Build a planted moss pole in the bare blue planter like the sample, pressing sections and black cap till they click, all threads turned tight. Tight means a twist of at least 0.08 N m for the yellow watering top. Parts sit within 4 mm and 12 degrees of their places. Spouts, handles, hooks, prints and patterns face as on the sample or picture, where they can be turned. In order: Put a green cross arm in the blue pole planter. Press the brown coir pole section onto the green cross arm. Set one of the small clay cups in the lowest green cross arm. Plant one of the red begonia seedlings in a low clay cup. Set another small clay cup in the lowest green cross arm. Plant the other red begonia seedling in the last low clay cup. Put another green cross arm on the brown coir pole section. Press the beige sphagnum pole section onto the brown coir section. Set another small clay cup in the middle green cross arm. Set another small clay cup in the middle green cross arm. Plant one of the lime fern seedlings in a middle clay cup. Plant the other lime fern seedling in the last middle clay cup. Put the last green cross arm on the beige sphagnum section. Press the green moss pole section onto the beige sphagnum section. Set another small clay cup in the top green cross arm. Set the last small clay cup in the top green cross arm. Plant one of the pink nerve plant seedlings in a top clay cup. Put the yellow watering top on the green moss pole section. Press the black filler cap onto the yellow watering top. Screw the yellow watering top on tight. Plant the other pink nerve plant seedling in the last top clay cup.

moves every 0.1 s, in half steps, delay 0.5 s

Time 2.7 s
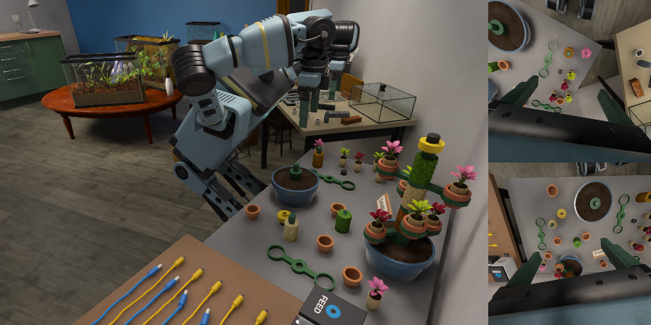C530 R544577442499600500541500591110e470542434 L586588530500600499541501591110e602558601

hold
R500502500 L500502500
Re499496498 Le501496502
Re498488497 Le502492503
Re498482497 Le502488503
Re497480495 Le502486506
Re497478495 L500502500e502482506
R502502499e497474495 Le502480506
Re498472494 Le503480505
Re497470492 Le502478506
Re497470492 Le502478506
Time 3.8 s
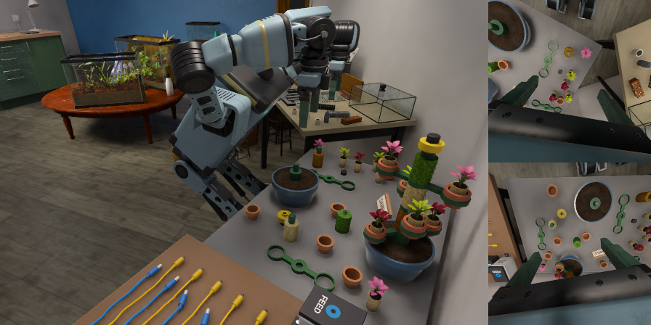C530 R544577442499600500541500591110e470539434 L586588530500600499541501591110e602557602

Re498472494 Le502480506
Re498474497 Le501480504
R500500500e499476496 Le501482504
Re499480496 L500498500e502484503
R500498500e501484497 Le501488502
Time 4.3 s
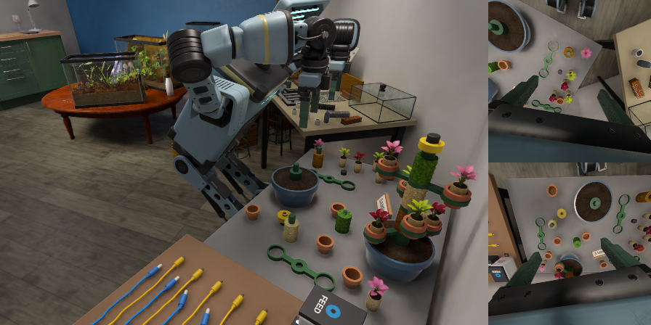C530 R544577442499600500541500591110e469532432 L586588530500600499541501591110e602551603

R500498500e499490498
hold
hold
hold
B500498498
